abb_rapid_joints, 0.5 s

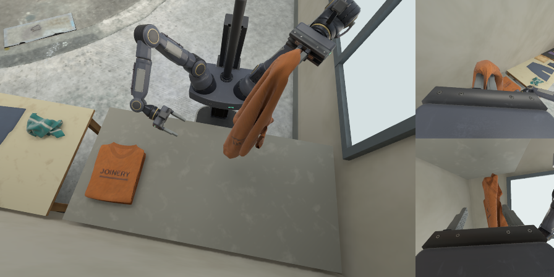R joints 40 25 21 98 47 72 -121, 477 -201 1154, 23 93 -30, -97 24 0, 80. L joints -22 13 11 31 -4 72 -17, 489 134 1656, 78 -57 -24, -59 -81 0, 4. Torso joints 590. Base. Camera 893 -28 2069, -38 -2 -92, -16 99 4
T_ROB_R: MoveAbsJ [40.2,24.6,20.7,98.1,47.2,71.7,-121.1], vmax, fine, tool0;
T_ROB_R: g_MoveTo 80.1;
T_ROB_L: MoveAbsJ [-22.3,12.7,11.4,30.8,-4.0,71.9,-17.4], vmax, fine, tool0;
T_ROB_L: g_MoveTo 3.7;
Set_torso [590.0];
Set_base [0.0,0.0,0.0];

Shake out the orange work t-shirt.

T_ROB_L: MoveAbsJ [-22.3,12.6,11.3,30.9,-4.1,71.8,-17.3], vmax, fine, tool0;
T_ROB_L: g_MoveTo 0.0;
Set_base [0.1,0.0,0.0];
